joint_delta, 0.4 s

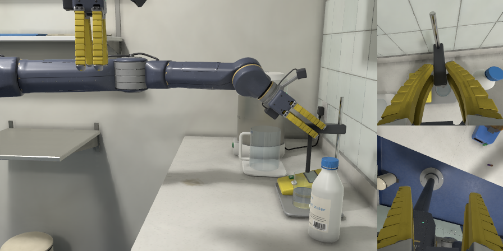R joints 123 33 -86 113 -98 123 -142, 429 -124 422, 0 0 -100, 5 -100 0, 110. L joints 91 6 -91 36 -126 47 -162, 986 76 241, 79 -15 -59, -19 -98 0, 24. Camera 540 -858 468, 10 97 -22, 100 -10 0

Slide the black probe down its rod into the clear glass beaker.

R500500500499500500499500 L456491495479490451523492
